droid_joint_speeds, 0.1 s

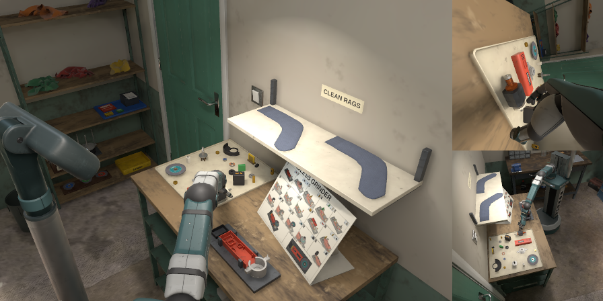R joints -19 70 54 7 -50, 826 241 78, 48 -33 -81, 55 83 -1, 41, tips 15 9 125, 15 85 125, 6 44 75. Torso joints 697. Base. Camera -381 -330 1139, 77 36 -54, 41 -91 -2

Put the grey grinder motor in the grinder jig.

[-0.11, 0.45, -0.91, 0.44, 0.04, 0.57, 0.000, 0.000, 0.000, 0.000, 0.000, 0.000, 0.000, 0.000, 0.000, 0.001, 0.000, 0.000, 0.00]
